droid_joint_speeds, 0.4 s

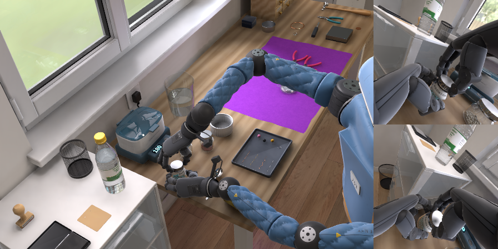R joints 114 56 -101 99 64 -61 54, 669 -311 824, 1 0 -100, 100 -5 1, 36, tips 4 18 122, 25 67 124, 6 75 125, -14 43 56. L joints 81 -21 -84 44 8 -28 136, 668 -311 779, 15 -88 -44, -99 -17 0, 43, tips 15 -17 124, 26 -76 125, 6 -76 124, -14 -43 56. Torso joints 174. Camera 735 634 1847, -9 -74 -66, -97 21 -10

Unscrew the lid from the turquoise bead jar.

[0.03, -0.03, 0.03, 0.01, -0.03, -0.15, 0.19, 0.42, 0.019, -0.031, 0.003, 0.003, 0.040, 0.001, 0.000, 0.030, 0.000, 0.000, -0.003, 0.012, 0.00, 0.00, 0.00, 0.00, 0.00, 0.00, 0.00, 0.70, 0.000, 0.000, 0.000, 0.000, 0.000, 0.000, 0.000, 0.000, 0.000, 0.000, 0.000, 0.000, 0.000]
